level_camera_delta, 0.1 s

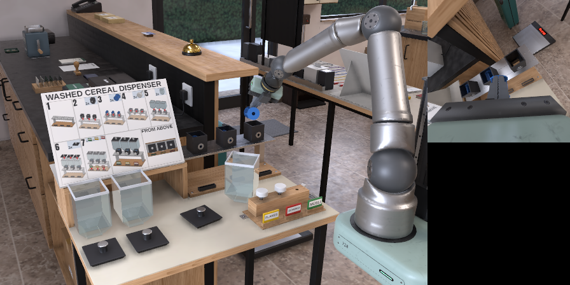R 147 507 1602, -35 75 56, 93 35 11, 1. Base. Camera 809, 0 38 93, 100 0 0

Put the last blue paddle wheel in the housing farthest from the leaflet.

R503512536506486490499
